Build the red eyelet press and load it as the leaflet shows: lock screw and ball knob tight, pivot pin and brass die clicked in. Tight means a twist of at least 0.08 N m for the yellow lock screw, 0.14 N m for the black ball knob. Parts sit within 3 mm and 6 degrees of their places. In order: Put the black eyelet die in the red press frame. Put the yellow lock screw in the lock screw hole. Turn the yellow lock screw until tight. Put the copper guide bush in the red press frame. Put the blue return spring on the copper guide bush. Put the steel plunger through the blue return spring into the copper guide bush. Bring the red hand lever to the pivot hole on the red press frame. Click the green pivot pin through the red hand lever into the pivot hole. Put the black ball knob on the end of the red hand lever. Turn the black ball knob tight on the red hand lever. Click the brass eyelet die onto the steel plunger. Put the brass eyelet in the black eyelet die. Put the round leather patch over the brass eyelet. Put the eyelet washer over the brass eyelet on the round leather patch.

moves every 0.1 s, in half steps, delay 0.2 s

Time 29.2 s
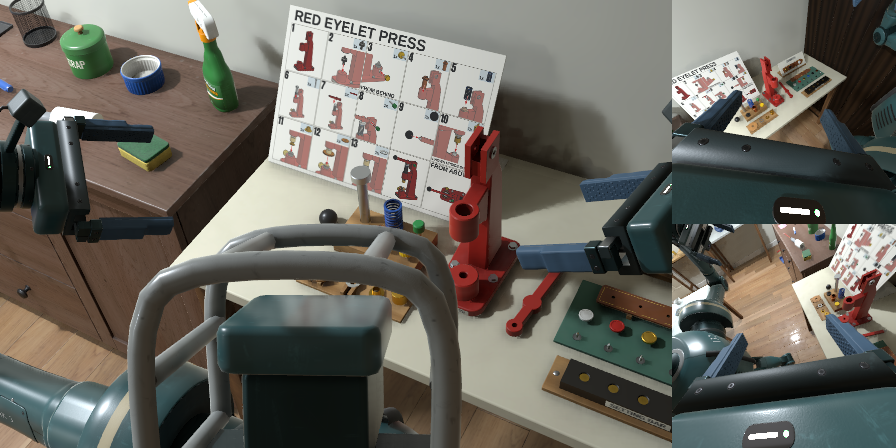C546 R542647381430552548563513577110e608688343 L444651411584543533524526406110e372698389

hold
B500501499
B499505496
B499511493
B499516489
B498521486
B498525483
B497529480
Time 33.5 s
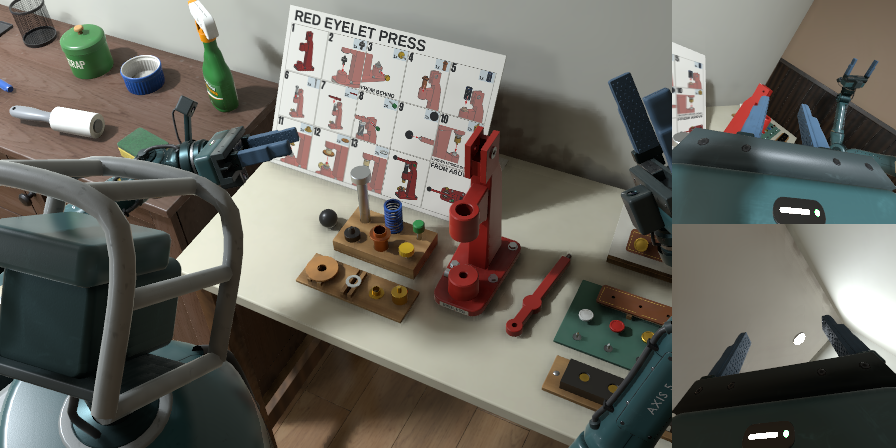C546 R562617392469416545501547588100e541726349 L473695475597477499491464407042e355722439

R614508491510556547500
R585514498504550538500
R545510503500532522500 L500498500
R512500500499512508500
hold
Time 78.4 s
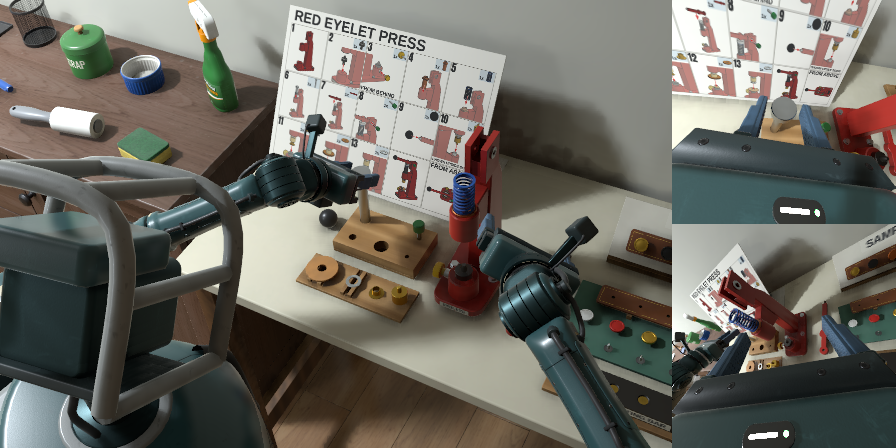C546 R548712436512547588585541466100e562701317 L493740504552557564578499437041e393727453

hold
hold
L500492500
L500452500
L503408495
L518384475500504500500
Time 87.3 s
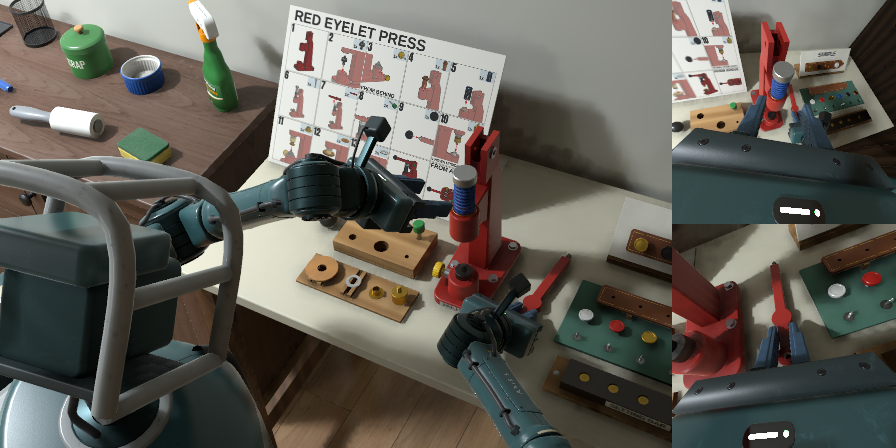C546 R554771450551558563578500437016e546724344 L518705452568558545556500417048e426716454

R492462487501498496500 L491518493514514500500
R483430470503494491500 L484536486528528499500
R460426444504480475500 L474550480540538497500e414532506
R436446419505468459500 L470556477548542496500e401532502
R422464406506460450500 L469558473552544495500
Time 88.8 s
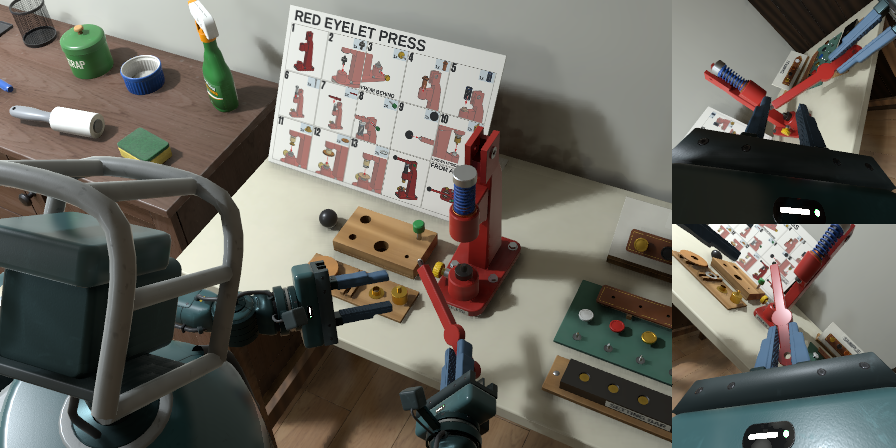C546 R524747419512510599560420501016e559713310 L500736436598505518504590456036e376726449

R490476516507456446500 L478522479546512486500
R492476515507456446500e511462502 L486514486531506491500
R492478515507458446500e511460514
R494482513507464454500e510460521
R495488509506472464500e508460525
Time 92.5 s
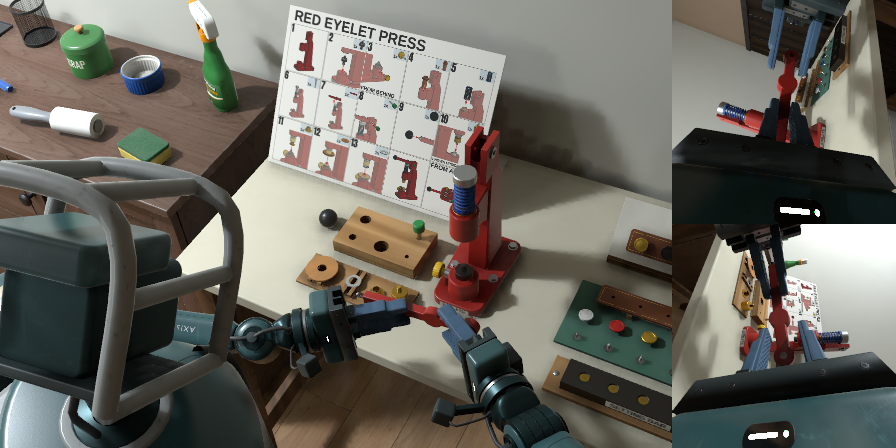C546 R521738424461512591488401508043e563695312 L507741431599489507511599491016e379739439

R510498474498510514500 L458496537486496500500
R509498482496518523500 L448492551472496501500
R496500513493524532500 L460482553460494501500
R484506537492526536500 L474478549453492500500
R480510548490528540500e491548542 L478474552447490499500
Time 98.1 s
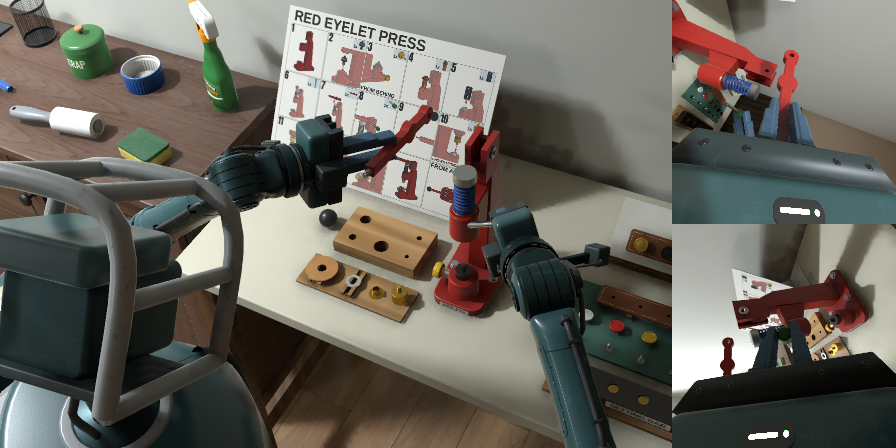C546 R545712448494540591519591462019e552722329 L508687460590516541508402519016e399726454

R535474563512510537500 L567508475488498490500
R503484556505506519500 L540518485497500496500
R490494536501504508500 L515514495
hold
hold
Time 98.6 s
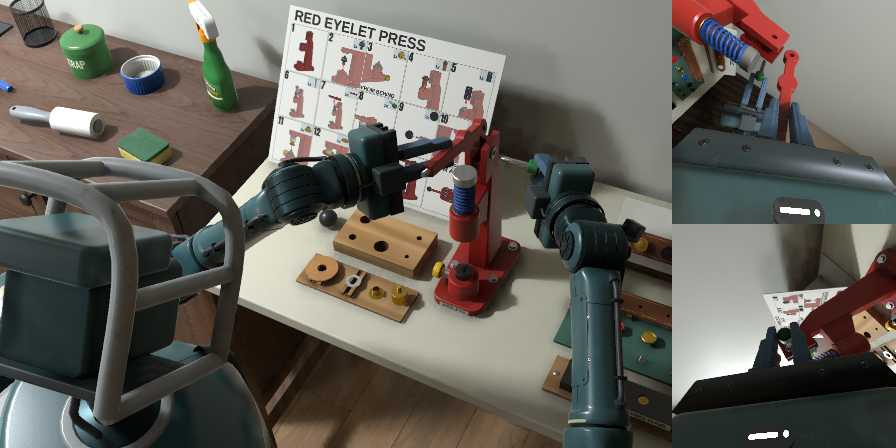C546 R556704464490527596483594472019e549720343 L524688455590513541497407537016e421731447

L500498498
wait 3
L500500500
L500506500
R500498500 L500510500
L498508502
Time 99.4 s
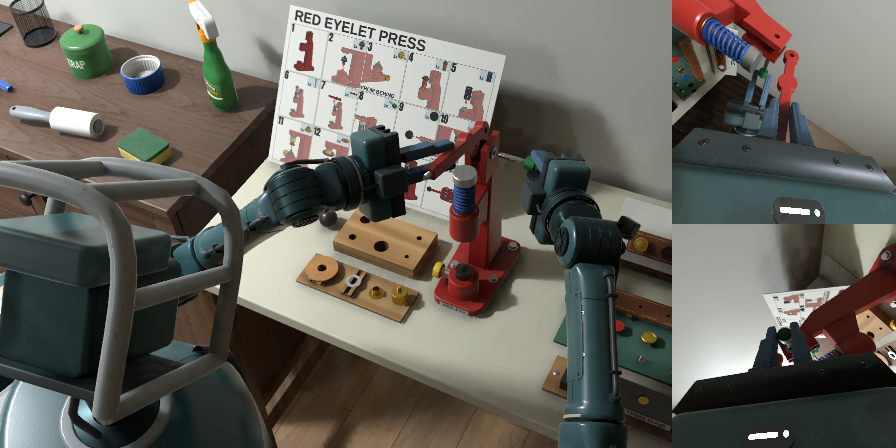C546 R556704465491527596482594472019e548720344 L525688454590513541497407536016e421731447

L494502503
L492500503
L492500503
L494502503503500504500
L496506503504502510500
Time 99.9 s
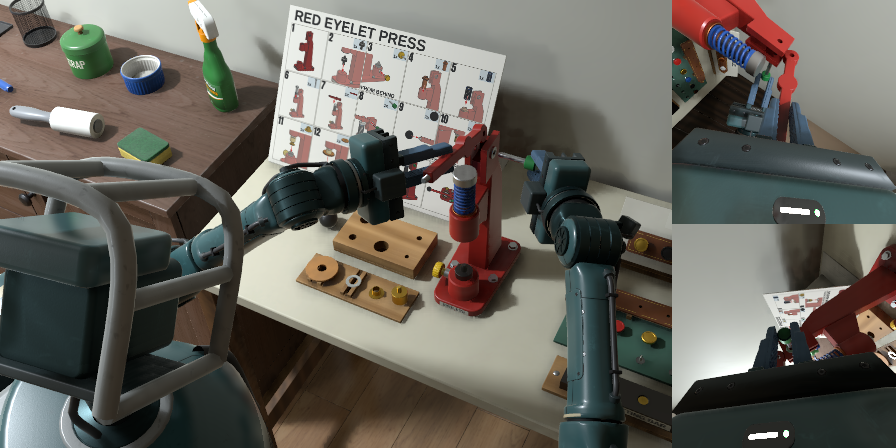C546 R556704465491527596482594472019e548720344 L524690455591513540497407536016e419732447

L500510502508502513500
L500512502510502513500
L502512500512502514500
L502512498512502512500
L500510498510502509500
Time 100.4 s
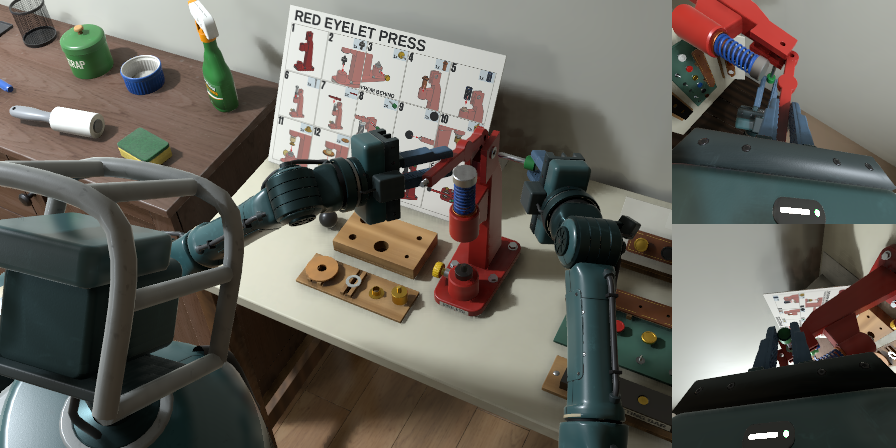C546 R556704465491527596482594472019e548720344 L524692455591518538505405532016e418730449

L500508498
L500510498504500501500
L500512498
L500510498504500499500
L500508498504502499500
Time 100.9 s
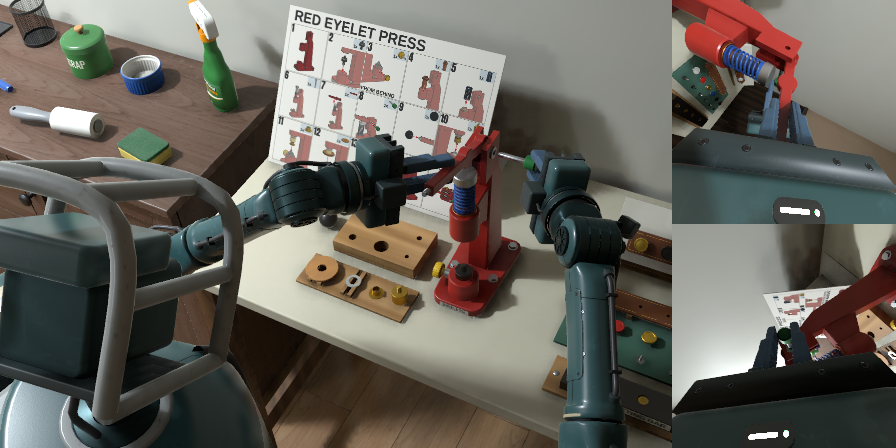C546 R556704465491527596482594472019e548720344 L524695454590522538513404525016e417729450

L502508498
hold
L500502500
hold
hold
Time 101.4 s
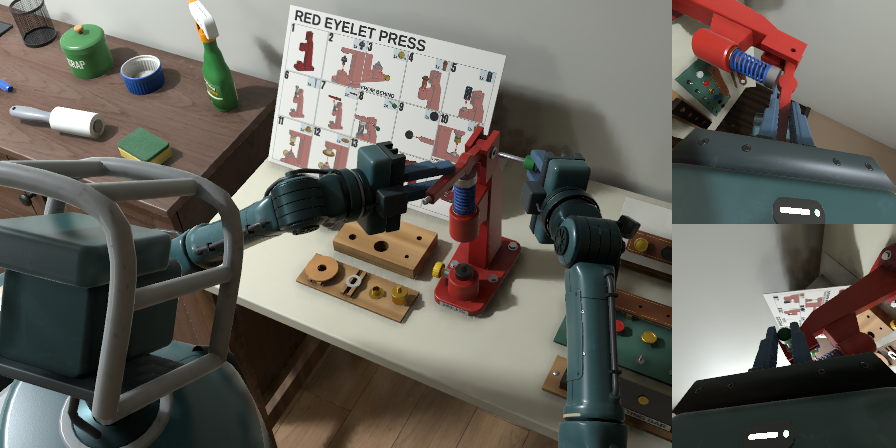C546 R556704465491527596482594472019e548720344 L524698454590521538513404523016e416730450

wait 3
R498500500 L500498498502500500500
R496500501502500500500
R492500503
R491500506 L502498500
R489500506
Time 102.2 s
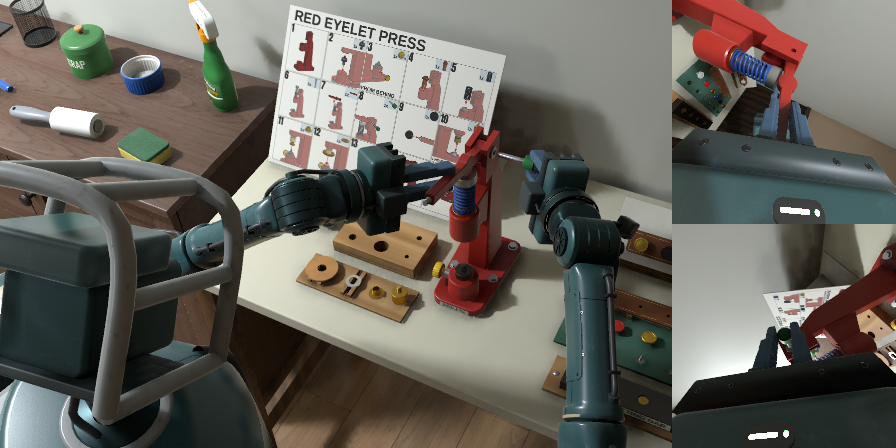C546 R555704465491526596482595473019e548720344 L524698454590521538513404523016e416730450

R489498506
R489498506
R491500506
R491500506
R491500506
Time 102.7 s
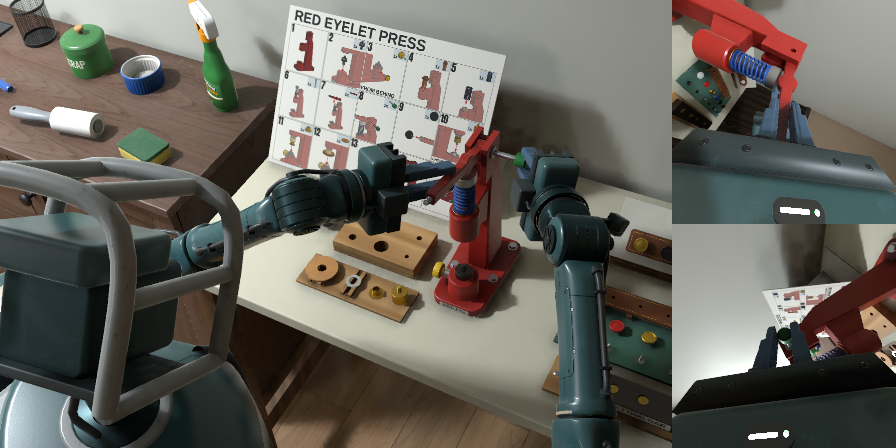C546 R552704467491526596482595473019e547721346 L525698454590521538513404523016e416730450

R489500506
R489500506
R487500506500498500500
R485500509 L500498500
R483500509
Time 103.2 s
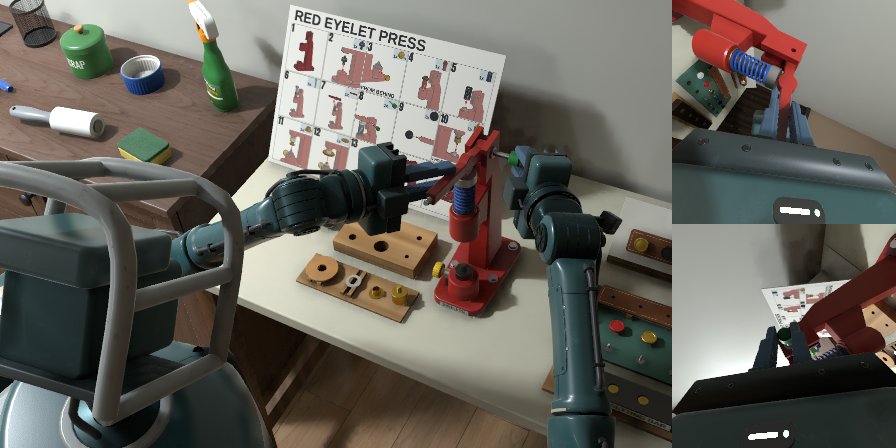C546 R551704468491526596482595473019e546721347 L525698454590521538513403523016e416730450

R485500509
R483500509
R482500511
R478500514
R478500514500498500500
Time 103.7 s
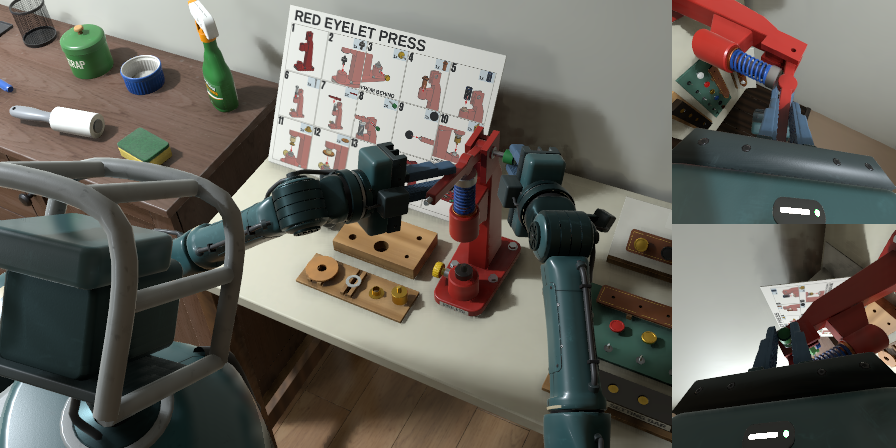C546 R549704469491526596482595473019e546721348 L525698454590521538513404523016e416730450

R478500512
R480500511
R478500512
R480500511
hold
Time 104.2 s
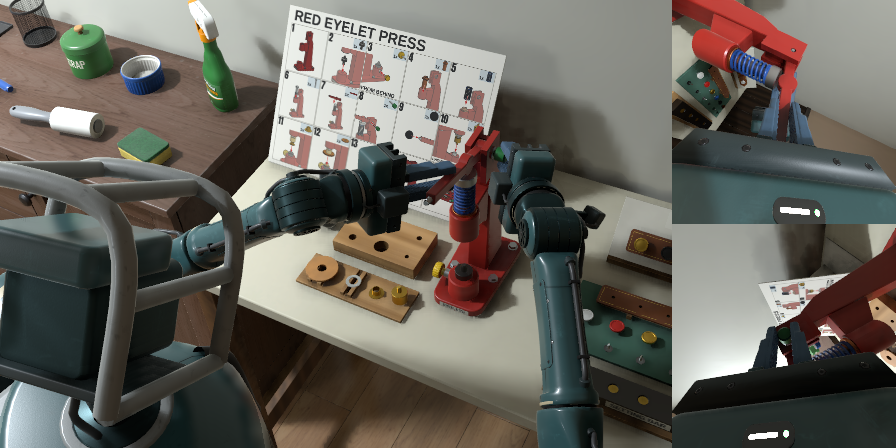C546 R546704471491526596482595473019e545721349 L525698454590521538513404523016e416730450

R483500509
hold
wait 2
R491500506 L500500500500502500520
R498500500500496500515
hold
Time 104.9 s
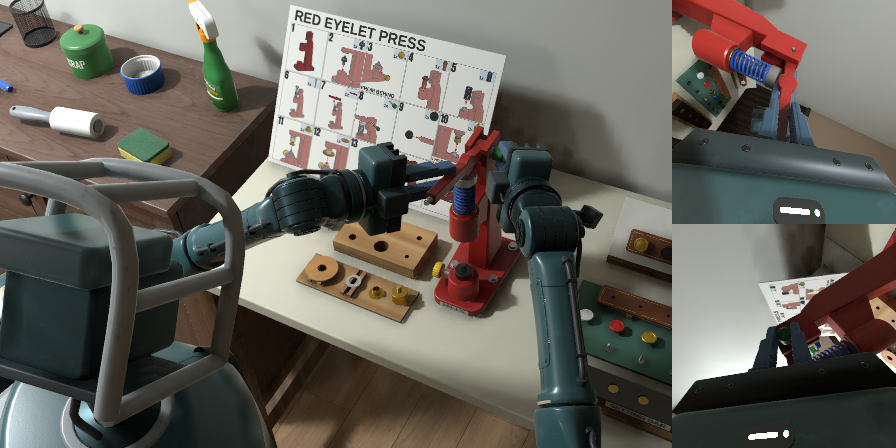C546 R546704471492526596482595473019e544721350 L525698454590522538513404523016e416730450

R498500500
hold
L494500499
L462498492502502502500
R503498493 L429500489509504507512
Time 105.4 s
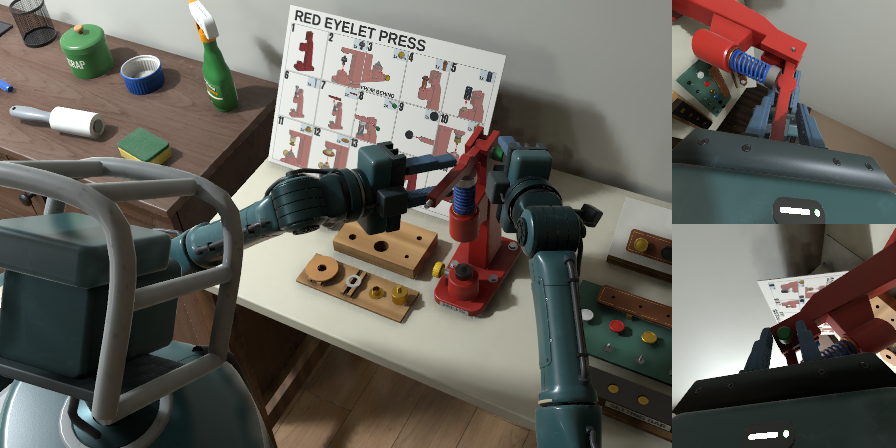C546 R545704471490526596483595472034e545721350 L525698454590522538514404523036e416729450

R510492462500498490500 L415530514526510520500
R519488428500494478512 L420564546540516534500
R515490417499488458500 L428584567548520543500
R499492423498482439500 L431586574550520544500
R491496433498480429500 L432588578552520544500
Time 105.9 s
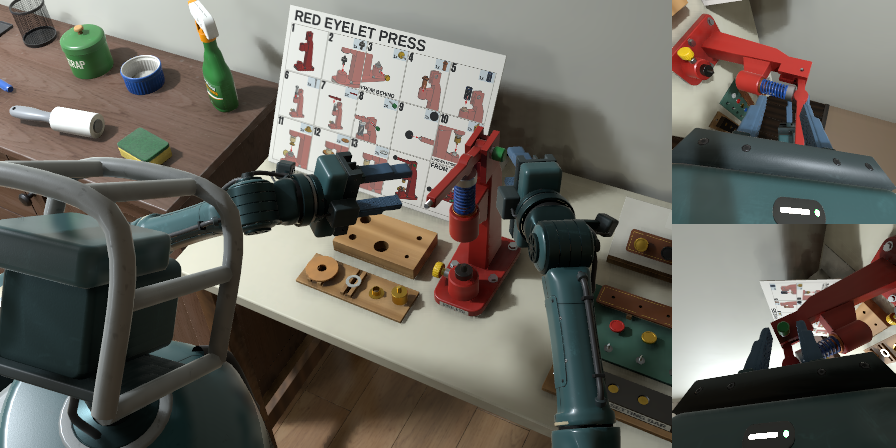C546 R548703461491527596494596472040e548721343 L507706459589530535532405500048e396725454

R488496437498480427500 L432588578552522544500
R488498439498480427500e521480444 L433590576550522542500
R488496439498480429500e517478444 L435592576547520541500
R488498439496480430500e517474442 L437594573547518541500
R488498441496478430500 L439594573547518541500
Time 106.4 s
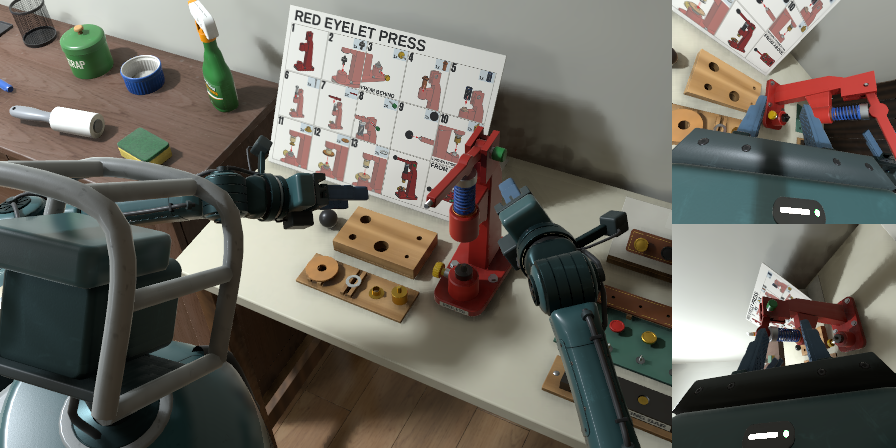C546 R546702445494533594552582475046e556716326 L491728477581545537558431457048e371711456

R491498443499480431500 L439596573547518541500
R491496447499482435500 L441592571545518539500
R491496457497484448500 L449580561538516534500
R493498469498488464500 L459562549531514525500
R497500482499494482500 L476536528517508515500
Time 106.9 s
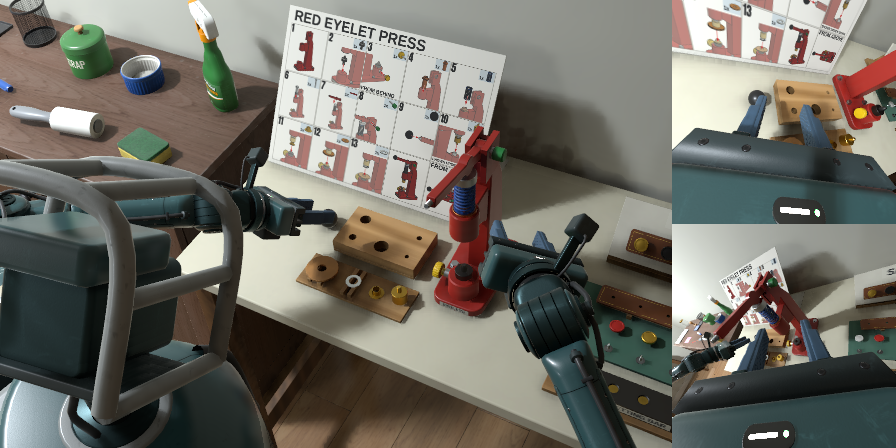C546 R543701428500536593595529489046e560709310 L473755498568556547564485425048e365707454

hold
hold
R500498502500500500500
hold
R500500500
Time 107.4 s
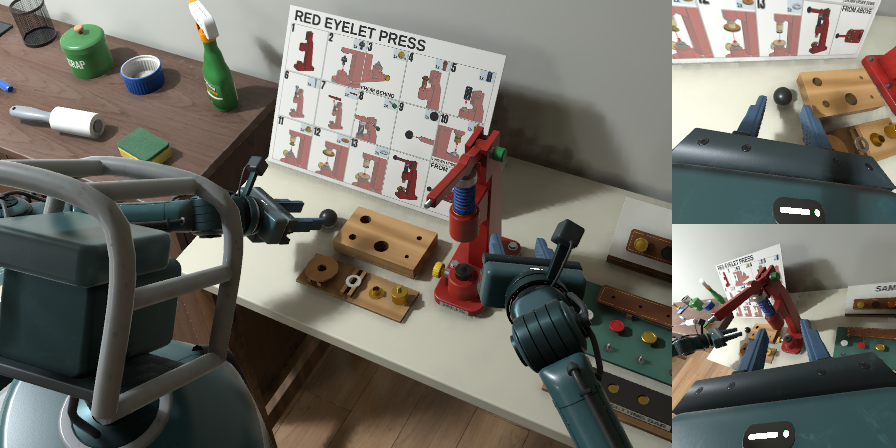C546 R542701425501537593598517492046e560706306 L468761503565558549561499421048e365707454

hold
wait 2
L516522514
L531542525502498498500
L535544529
L530532523500500500500
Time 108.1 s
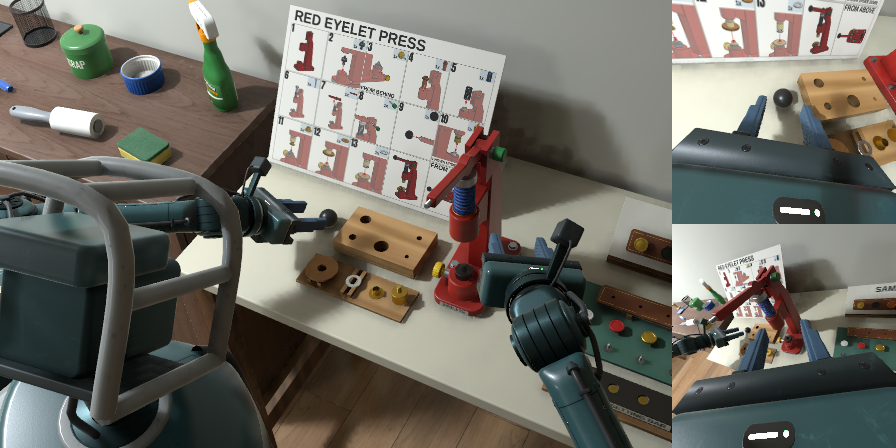C546 R542700425501537593598517492046e560706306 L470762504565558550561499421048e366708454

L518516513
L507506505500500500477
hold
hold
hold
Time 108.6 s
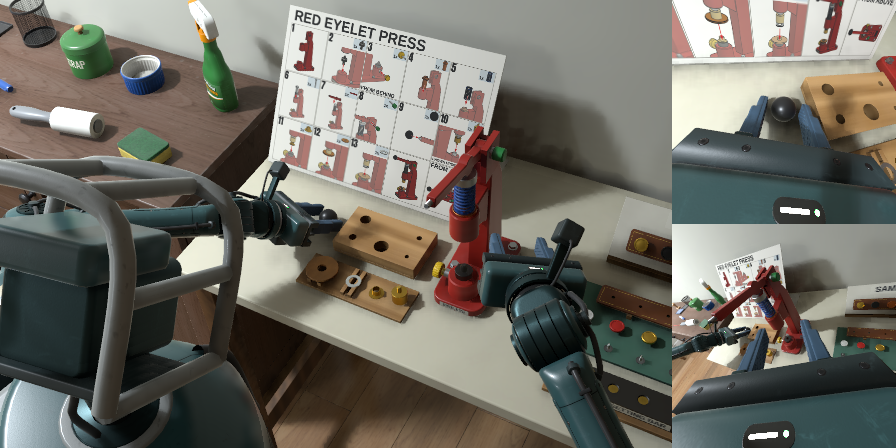C546 R542701425501537593598517492046e560706306 L476770509565557550562499421040e374714455

hold
hold
L500494500
L500462500
L500424498
L502396488504498497500
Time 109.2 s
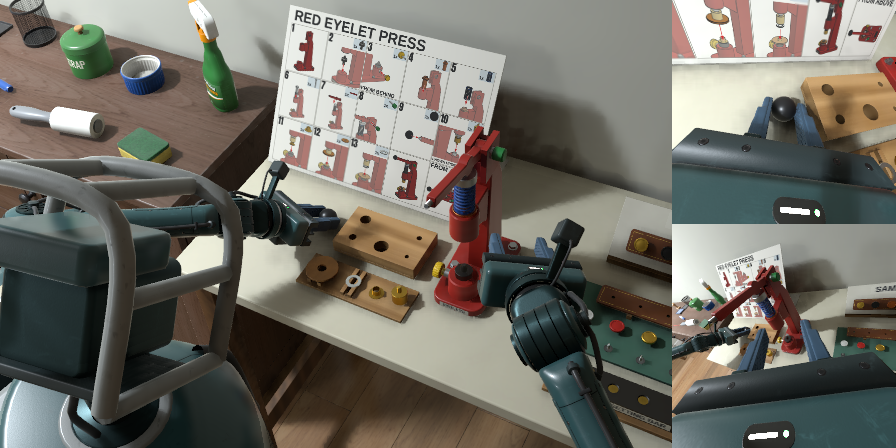C546 R542701425501537593598517492046e560706306 L476769509565557550562499421032e374714455

L505390471507496493500
L510406438515492483500
L515428406522488476500
L518438390528486471500e492552477
L518438388527486469500e506564477
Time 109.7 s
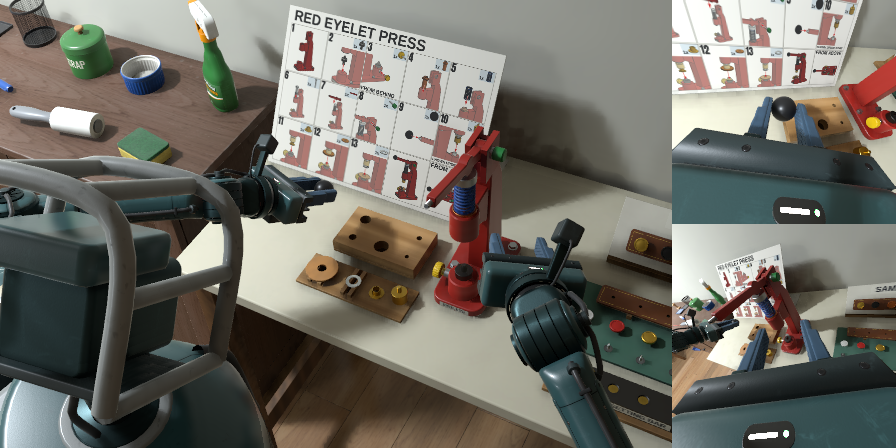C546 R542701425501537593598517492046e560706306 L477744499567548557565500424032e368706456

L518438388527486467500e524572476
L518438388529486467500e542580475
L522436387531484467500
L526432390531482465500
L536428397532482462500
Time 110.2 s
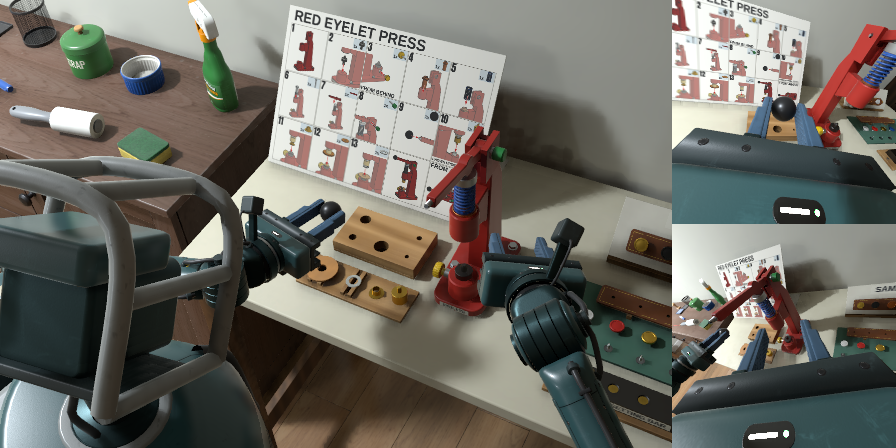C546 R542700425501537593598517492046e560706306 L481729473567516572573500432032e371722450

L545424401534480462500
L556422408536480462500
L561420413538480459500e640536451
L560422419538482459500e635512457
L557426426535484464500e623496461
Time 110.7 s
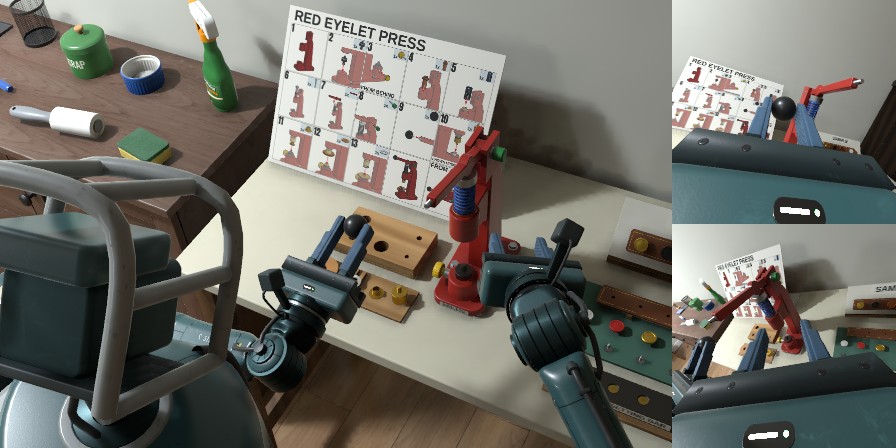C546 R542701425501537593598517492046e560707306 L492710446552473581583492445032e400745437

L552440445528486471500
L547458468521490478500
L546476496512494488500
L543488515505498495500
L527496516
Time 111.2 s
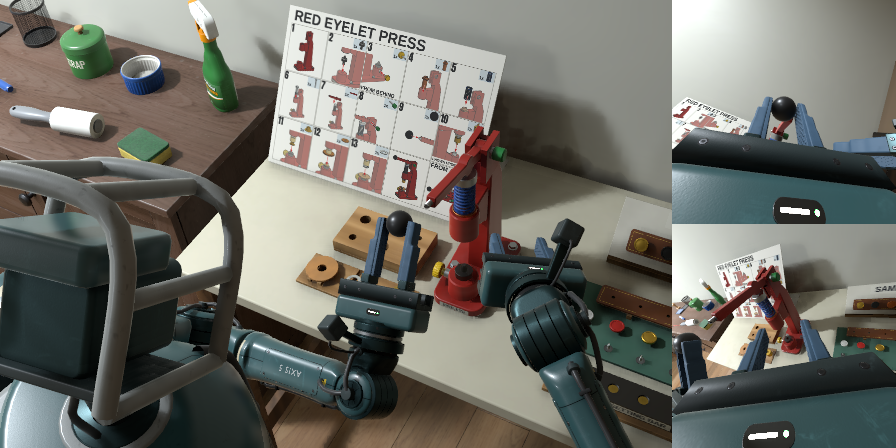C546 R542701425501537593598517492046e560707306 L506693430526439574586481453032e430744428

hold
hold
hold
hold
hold
hold
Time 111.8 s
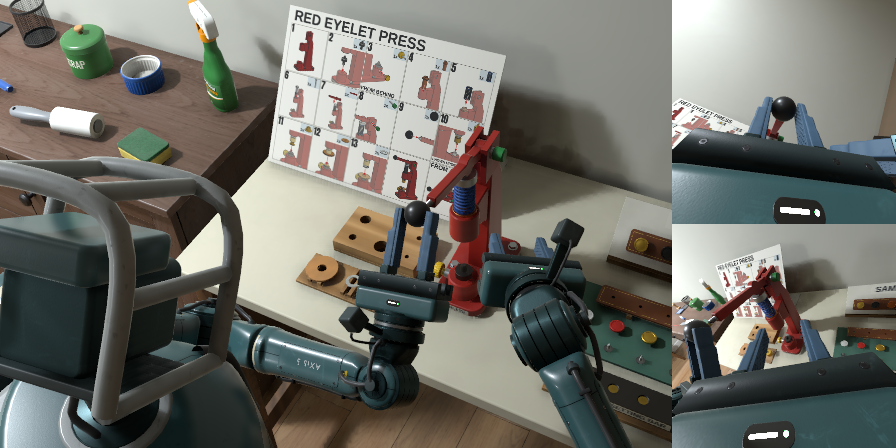C546 R542701425501537593598517492046e560707306 L512692433524436573586480454032e434742428

L502500500
L506498501500500502500
L509498505
L508500509
L506502509
L506504509
L506504509
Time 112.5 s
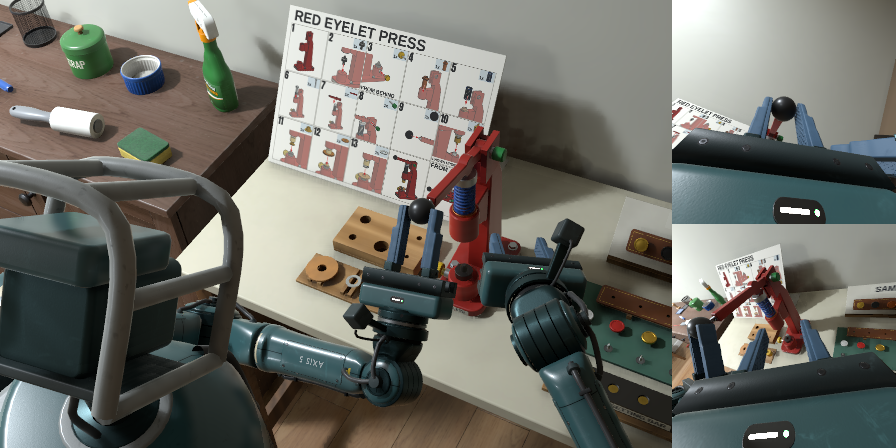C546 R542701425501537593598517492046e560707306 L513691433525436573587481454032e435742428

L503502508
hold
hold
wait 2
L502500502517506528500
L504500501533516555500e423480576
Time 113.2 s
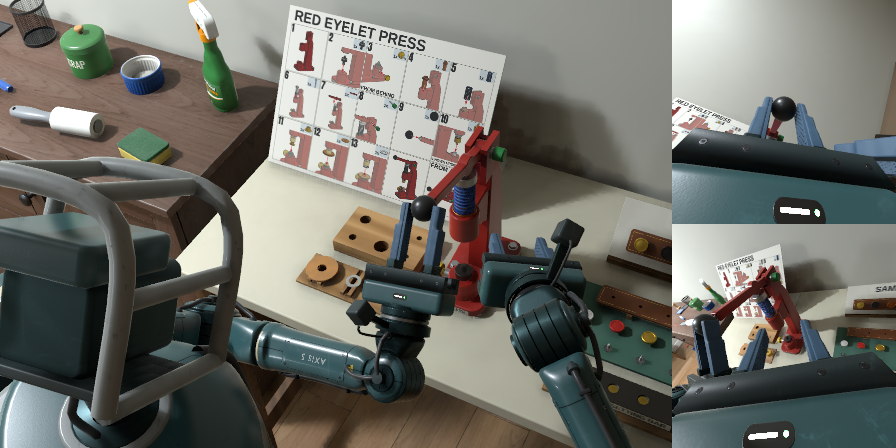C546 R542701425501537593598517492046e560707306 L514692435525436573586481454032e435741428

L502502502540520568500
L502502502540520568500
L504502501542520568500e410436584
L502502500539518564500
L500502500525512540500
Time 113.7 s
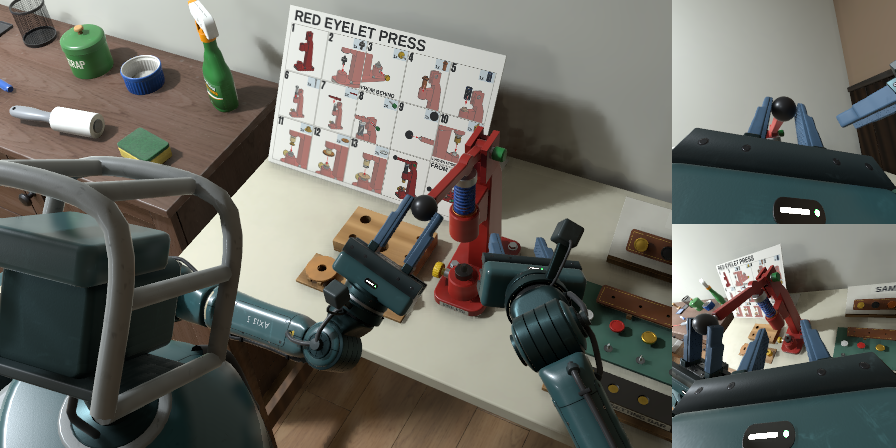C546 R542701425501537593598517492046e560706306 L515692435566442548574537444032e417736444

R496498501500502500500 L500502500511504514514
R474492504502512500500
R447486509506524497500 L496504501
R423478513510534496500 L469524495492498501500
R413472512512542498500 L440548494482496503487
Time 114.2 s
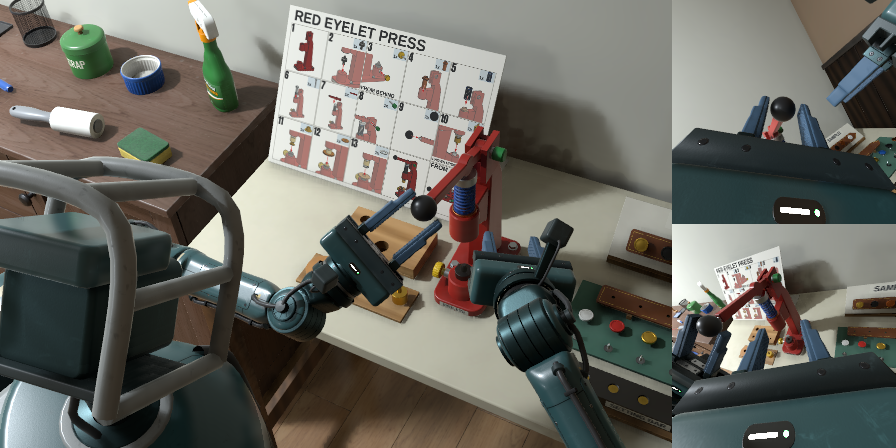C546 R540700425504537593598516489046e560707308 L515692434581453535558562447041e406725454

R411466511512544498500 L433568509461492507500
R417470512512542498500 L438580531441486510500e454526479
R438480520510534498500 L448584541431484511500
R461490531506526499500 L453584544429484512500
R490502540502516498500 L455588544429482512500
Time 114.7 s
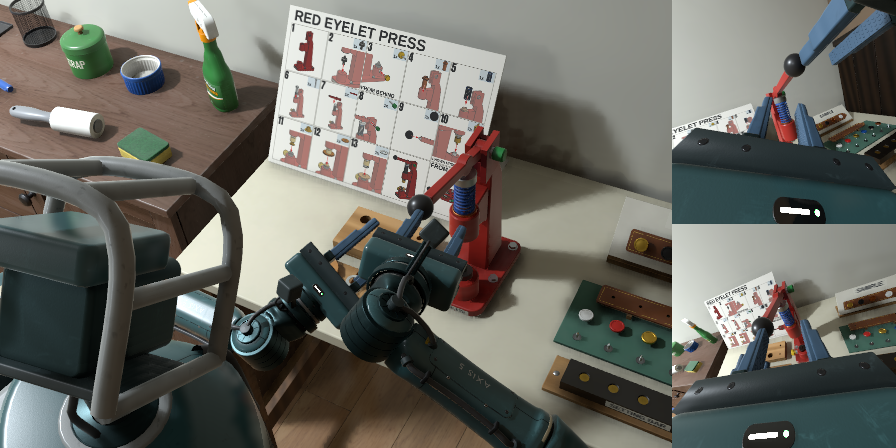C546 R517693429540527588588517455046e552714341 L501708438580473553559545433033e396731450

R509508541 L456592542431482511500
R514508526500502500500 L468608538435484513500
L483622533443488511500
L504628526461492510500
R500500500 L523626518479496510500
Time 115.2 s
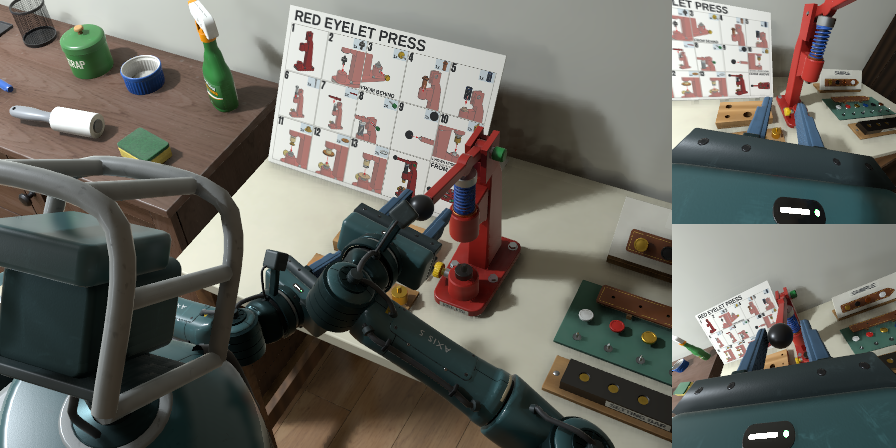C546 R516694437549525583583517446046e545713355 L490734448572519567567506426033e386734446

L530612511491500508500
L525588506495500507500
L515550504497500505500
hold
hold
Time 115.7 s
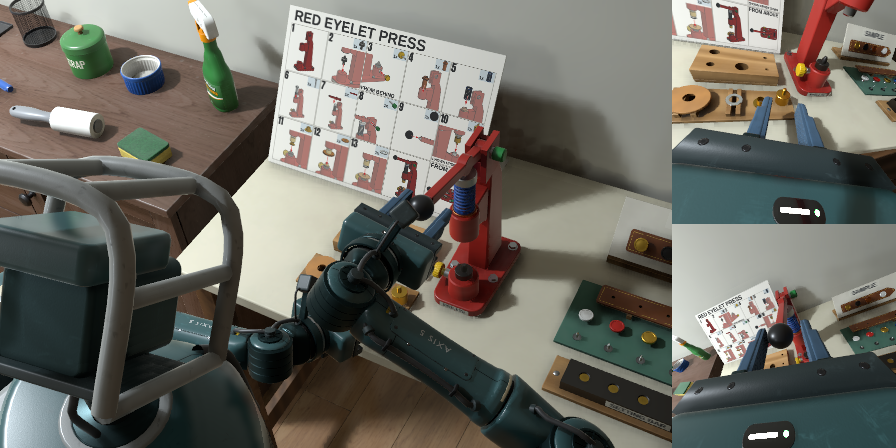C546 R516694437549526584583517447046e545713355 L496762452568535565569499428033e387740441

hold
hold
L500500500
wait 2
R500500500500500500484 L512512514
R500500500505502505500 L527522526
R498500502525512538500 L532522531
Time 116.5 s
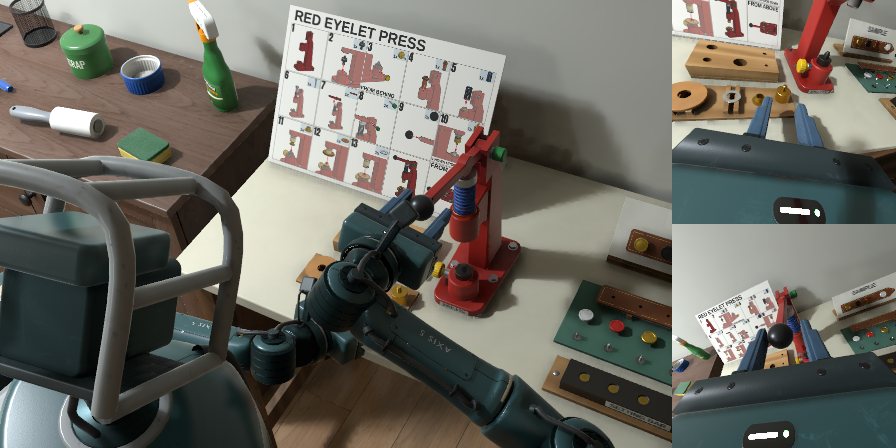C546 R516694437549526584583517447045e545713355 L496763453568535565569499428033e387740441

R496502503547524577500e449574510 L527518528
R496502503559530598500 L522514523
R498502500561530601500 L519512519
R500502500561530599500 L514506512
R500500500561530599500 L505502503500500500484
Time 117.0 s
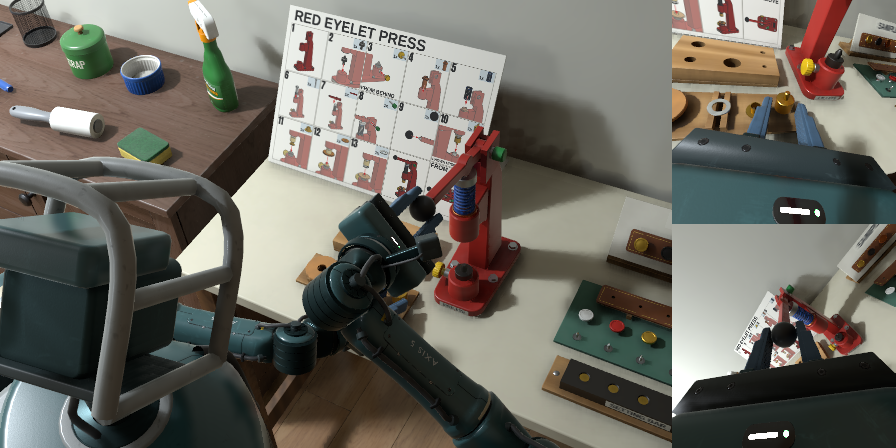C546 R515694437549525583548573450033e536725356 L503768460568535565569499428033e393741441

R500500502561530601500
R500500502563530601500 L498496500
R500500500561530599500 L500476500e500486512
R500500500561530599500e411530501 L504450499500502500500
R500500500561530599500e460512501 L521430494500510500491
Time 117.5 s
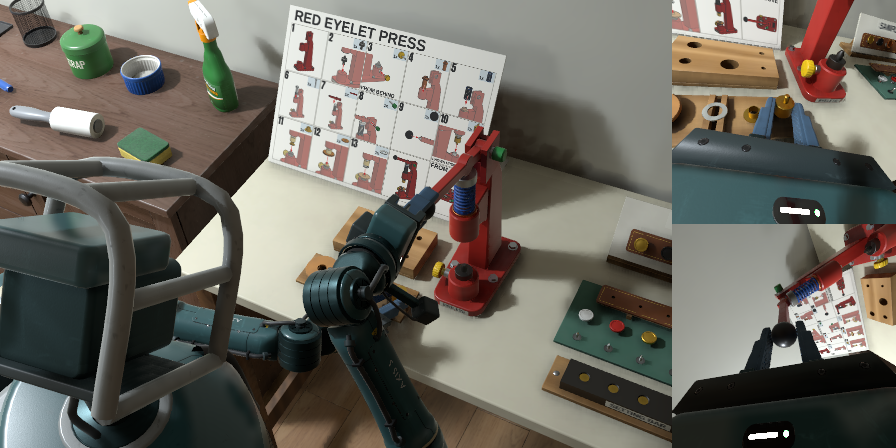C546 R515694438549524584456590500033e513743357 L504768461568535565569499428025e394741441

R500500500561528599500e492504499 L543424489500518500500
R500500500561528601500e500502500 L553430491500520500500
R500500500563528601500e500500500 L554444493500518500500
R500500500561530601500e496502501 L549462500500514498500
R500500500561528601500e500500500 L547474502500510498500
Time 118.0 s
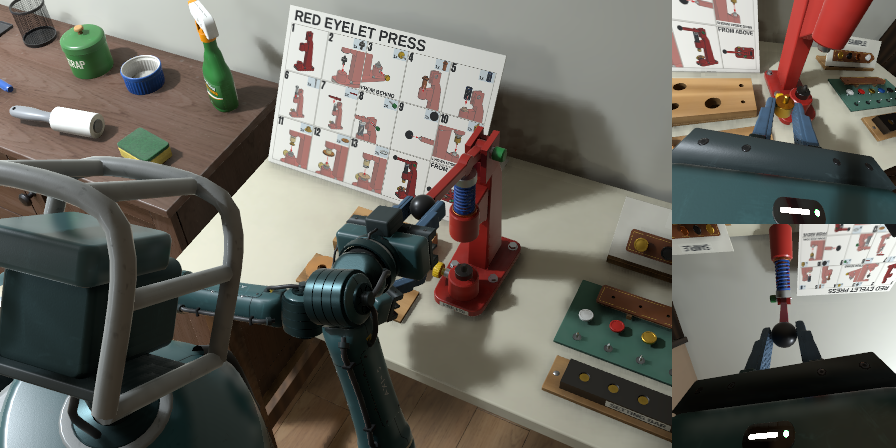C546 R515694438549524584413507549033e501747357 L513751459575535556560499420025e398734448

R500500500561528601500e498500498 L546484507500508500500
R500500500561530601500e502498500 L546490509500508500500
R500498502561530601500e504498501 L544494511500508500500
R500500502558528594500e502500500 L542494509500506500500
R500500500538518561500 L527496506
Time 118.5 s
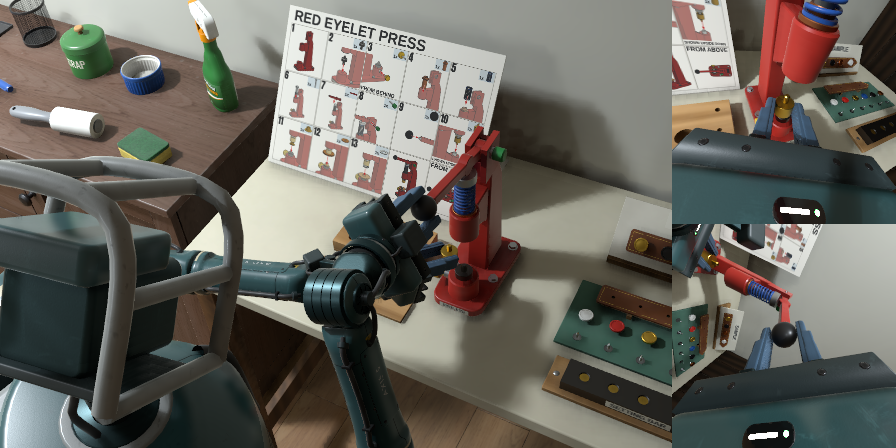C546 R515694438549524584467416543033e501747357 L525745461580535549553499415025e408730450

Re498502498
R500500500503500504500
hold
hold
R500500500477488461514
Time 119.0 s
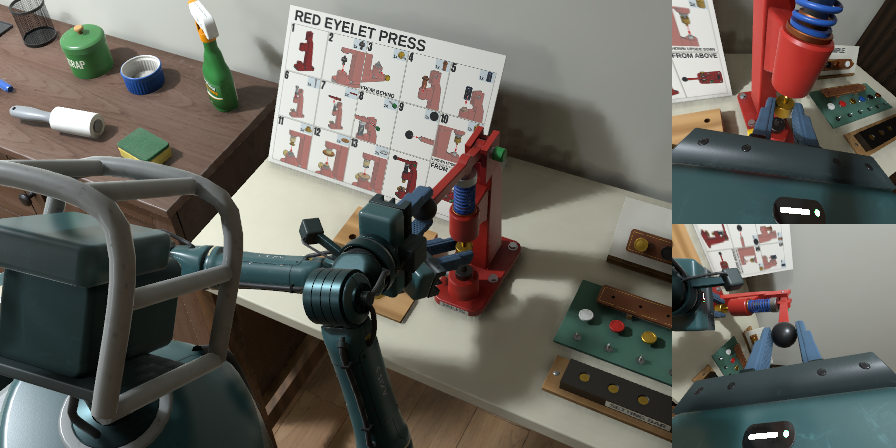C546 R515694438549524584504403525033e500747357 L530745462581535548551499414025e412729451

R500500500453478423511e588474496
R502500500444474406500
R500500500442472404500e601452496
R498500500442472406500
R500500500442472406500e588434496
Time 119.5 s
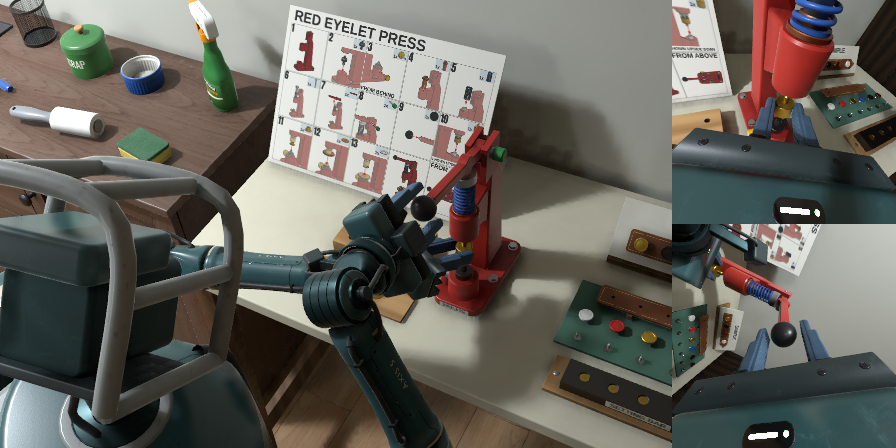C546 R515694438549523584459422546044e515742357 L530745462581535548551499414025e412729451

R500502500442472406500
R502500500442472406500
R500500500442472406500e564420497
R500500500442472406500
R500500500442474404500
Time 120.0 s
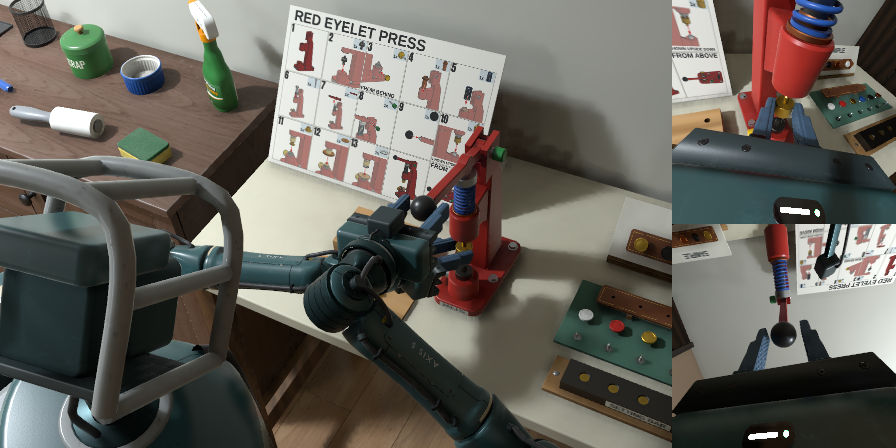C546 R515694437549524584413521545044e537725355 L530745462581535548551499414025e412729451

R500500500442474406500e540410497
R500500500442472406500
R500500500442472406500
R498500500442472406500
R498498500442472406500
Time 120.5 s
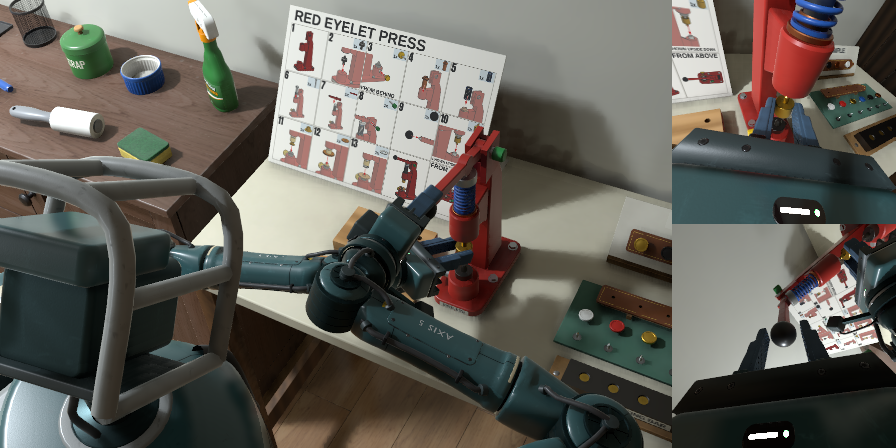C546 R515694437550525583463593495044e550702355 L530745462581535548551499414025e412729451

R500500500442472406500
R502500500450476417486e505420493 L500500500
R500500500489494484500
R498500500531516554500
R500502500553526590500
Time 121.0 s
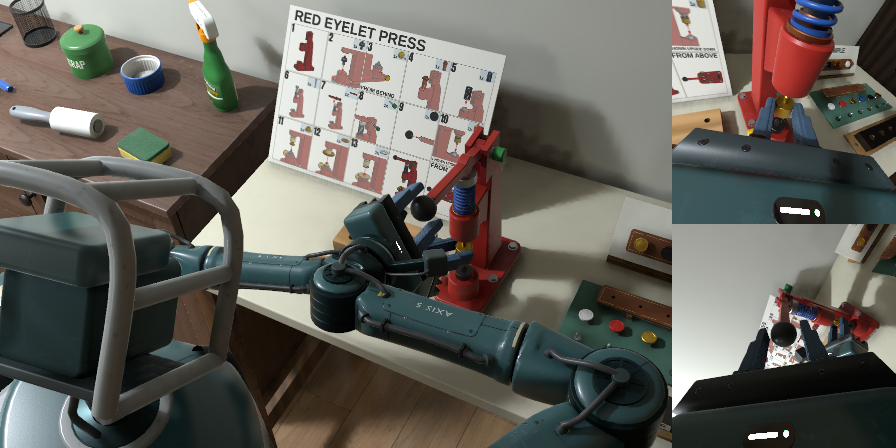C546 R516694437550524583541578453040e553681353 L530745462581535548551499414025e412729451

R500500500558528596500
R500500500558528596500e483586505
R500500500558528596500
R500500500558528596500e470584505
R500500500558528596500
